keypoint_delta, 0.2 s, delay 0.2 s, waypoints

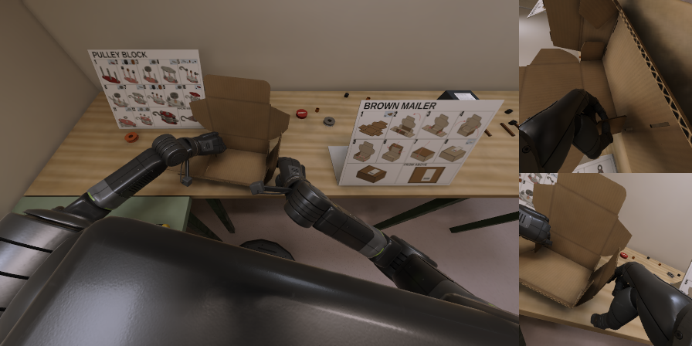R 55 488 272, -21 94 25, 16 -22 96, 44, tips 15 6 125, 15 88 125, 6 43 74, -10 40 66, -21 39 60. L -176 546 438, -15 74 65, -98 -2 -20, 0, tips 17 -37 107, 19 -50 108, 6 -45 63, -10 -43 56, -21 -42 51. Base. Head 14 59. Camera 595, 0 86 51, 100 0 0

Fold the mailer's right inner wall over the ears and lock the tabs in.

R426533464543494584586452560t500501500i500499500m500500499r500500499l501500498 L496513494501500500501500500t505476482i505521482m500500500r500501500l500501500 B500500500 E503495
